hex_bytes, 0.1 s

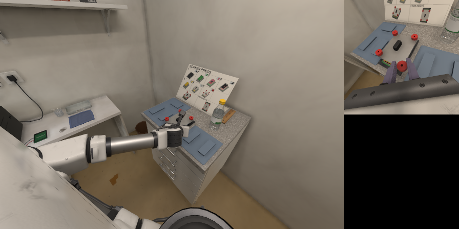R 37 456 446, 16 57 80, 98 0 -19, 26. Base. Camera 557, 0 64 77, 100 0 0

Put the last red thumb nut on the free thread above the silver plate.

7D17F0816800800800D49800800800
